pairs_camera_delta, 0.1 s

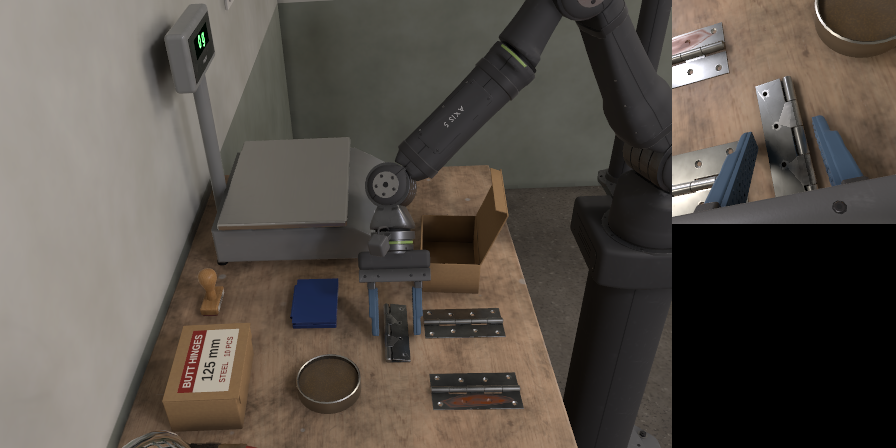R 95 163 1024, 3 100 -3, -100 3 7, 54. Camera 737, -7 -82 -57

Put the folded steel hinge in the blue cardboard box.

position x=+0 y=+0 z=+0 grip=-40
